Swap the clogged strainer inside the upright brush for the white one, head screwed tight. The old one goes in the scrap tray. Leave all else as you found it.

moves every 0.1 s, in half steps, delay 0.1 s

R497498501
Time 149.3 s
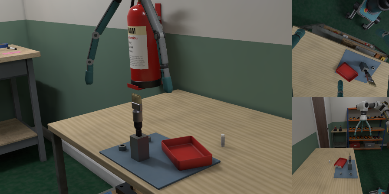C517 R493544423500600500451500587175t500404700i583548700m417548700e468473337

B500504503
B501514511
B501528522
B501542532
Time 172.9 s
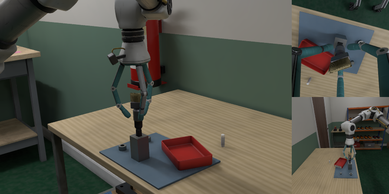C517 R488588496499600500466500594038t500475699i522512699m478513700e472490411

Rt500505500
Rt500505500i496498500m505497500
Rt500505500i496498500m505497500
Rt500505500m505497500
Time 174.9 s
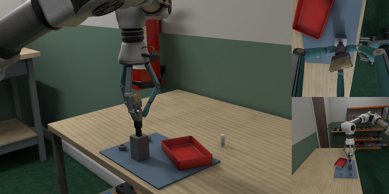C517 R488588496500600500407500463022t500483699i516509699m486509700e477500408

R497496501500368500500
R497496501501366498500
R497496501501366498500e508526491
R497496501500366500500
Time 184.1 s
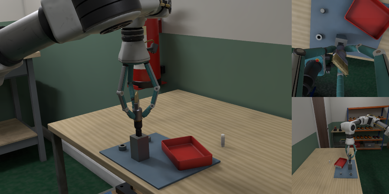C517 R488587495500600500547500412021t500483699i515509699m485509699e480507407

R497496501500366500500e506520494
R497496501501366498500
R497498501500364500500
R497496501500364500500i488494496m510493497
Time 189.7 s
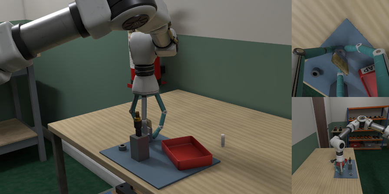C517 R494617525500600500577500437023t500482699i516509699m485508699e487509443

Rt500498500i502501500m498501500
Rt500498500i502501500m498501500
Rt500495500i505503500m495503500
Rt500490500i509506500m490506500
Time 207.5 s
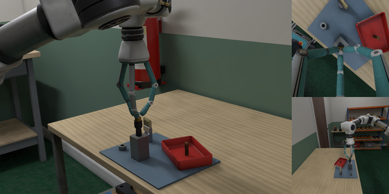C517 R488587496500600500577500437016t500486699i513508699m488507700e479505408

Ri503501500
hold
R497488501t500495500i505502500m495503500
R497472501t500490500i509505500m491505500
R497456508500488500500t500487500i512507500m489507500
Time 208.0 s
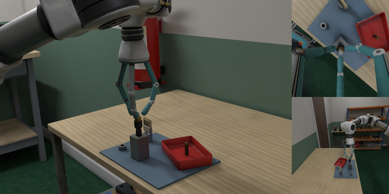C517 R488586496500600500577500437029t500479699i518510699m482510699e479504408

R501446520500466500500m492505500e500488514
R505460539500436500500e507488533
R509492556500406500500i501501500e517496551
R512524570500386500500e522504565
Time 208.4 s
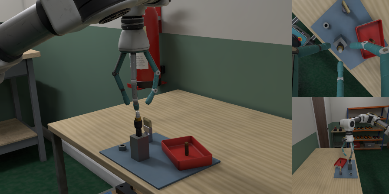C517 R489579500500600500590500456052t500468699i528516699m472516699e479502413

R513540575500376500500e525512571
R513548575501372498500e525518576
R513548575503370499500e522520572
R512548573503372499500e520522568
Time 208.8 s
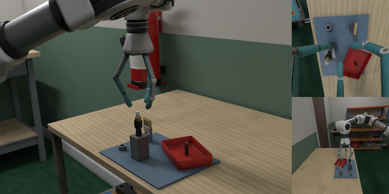C517 R491586512500600499597501525052t500468699i528516699m472516699e483503426

R514546571503378499500e520530568
R510544559501398498500
R506540542501428498500
R502530523500458500500
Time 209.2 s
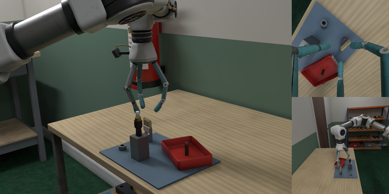C517 R494594523500600500561500579052t500468699i528516699m472516699e486507437

R499516509
R498506503
hold
hold
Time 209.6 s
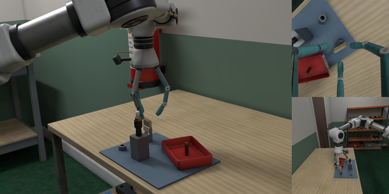C517 R494597525499600500551501586052t500468699i528516699m472516699e486508438

hold
R497512501
R497530501
R496556499
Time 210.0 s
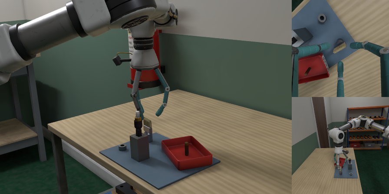C517 R494600525499600500551501586052t500468699i528516699m472516699e486508439

R496572499t500503500i498499500m502498500
R496576499t500505500i496498500m504497500
R497570501t500505500i496498500
R498556499t500504500i496498500m504498500e509532504
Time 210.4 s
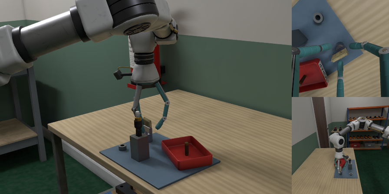C517 R494612525499600499551501586044t500472699i525515699m475514699e488512441

R498538499
R497522501t500506498i493495498m508496498
Rt500501500i499499500m501499500
R496500499m499501501
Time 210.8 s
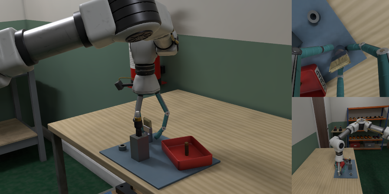C517 R494617525499600500551501586032t500477698i520511698m481511698e489515441

Rt500500501i500500501m500500501
Rt500504500i497498500m504498500
Ri496498500
Rt500504500i497498500m504497500
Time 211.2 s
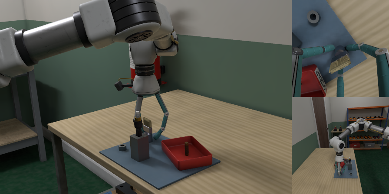C517 R494617525500600500551501586029t500479699i518510699m482510699e489515441

Rt500504500i497498500m504498500
Rt500504500i497498500m504498500
Rt500499500i497498500m500499500
Rt500502500i498499500m503498499
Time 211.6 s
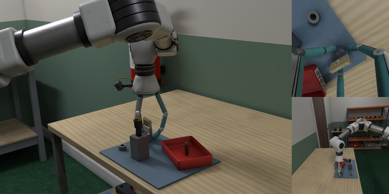C517 R494617525500600500551501586025t500481700i516509699m484509700e489515441

Rt500506498i493496498m509495497
Rt500510497i491495497m512494496
Rm511493496
Rm510493496
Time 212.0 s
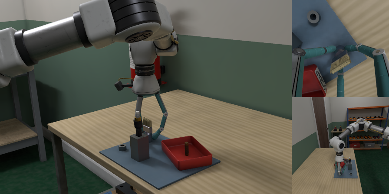C517 R494617525499600500551501586022t500482699i516508699m486509699e489515441

Rt500507498i491495496
hold
hold
R497490501
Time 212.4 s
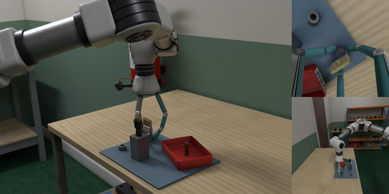C517 R494617525499600500551501586022t500482699i515508699m485509699e489515441

R497480501
R497468501
R497456501
R496438499
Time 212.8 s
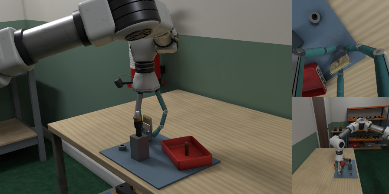C517 R494613525500600500551500586022t500482699i516508699m486509699e488514440

R495418497t500506498i493497498m507494497
R495394490500498500500
R493378481e486464462
R490372465500496500500m508494497e486470448
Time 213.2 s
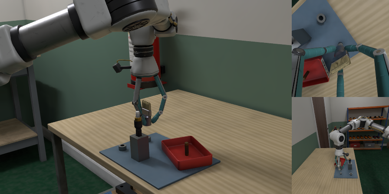C517 R494598524500600500550500586022t500482699i515509699m485509699e486508437

R487376446500494500500
R480396420500492500500
R477420399500490500500
R473444387498490499500
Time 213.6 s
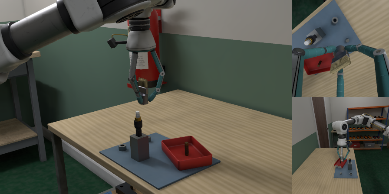C517 R491580512500600501547499588022t500482699i515509699m485509699e483504423

R474462390498490499500
R479484415497492501500t500507498i491495497m510493496
R484500444t500508498i490494497m511492496
R491508473t500509498i489494497m512492496
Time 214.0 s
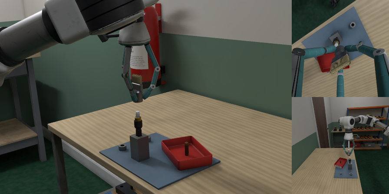C517 R488576497500600501542499591022t500482699i515509699m485509699e480508408

hold
hold
Ri489494496
hold
Rt500507498i491495497m510493497
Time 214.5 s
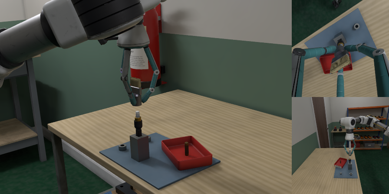C517 R488577495500600500542500591022t500482699i515508699m485509699e480509407

R494504501t500506498i493496497m508494497
R495518504e505516496
R495532504e507520497
R496542502i493496498e508526495
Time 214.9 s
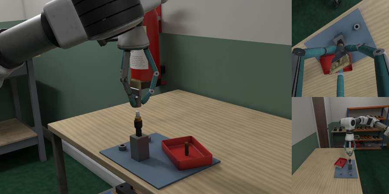C517 R488580496500600500542501591022t500482699i515508699m485509700e481510408

R497538501e504520493
R496530499
R497522501
R497516501
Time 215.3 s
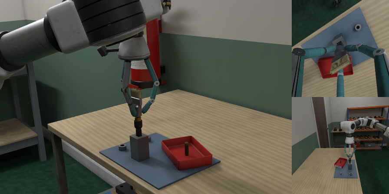C517 R488586496500600500542501591022t500482699i516509699m485509699e481512408

R497512501
hold
hold
hold
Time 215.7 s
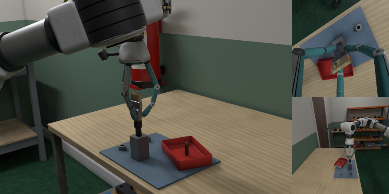C517 R488588496500600500542500591022t500482699i515508699m485509699e482512408

R497498501500530500500i492496497
R497498501500562500500t500507498m509494496
R497498501500596500500t500508498i491495497m510493496
R496498499501618498500e498500496
